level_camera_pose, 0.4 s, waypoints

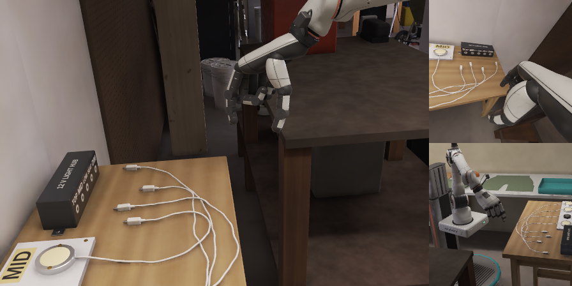R 66 340 841, -14 96 -23, -84 1 54, 57, tips 22 13 177, 21 120 178, 9 62 106, -14 57 94, -30 56 85. Camera 503, -3 42 91, 100 6 0
R517585460486596477416501554057t500500500i500500500m500500500r500500500l500500500

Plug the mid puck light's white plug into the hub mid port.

R487595463474592471426500567057
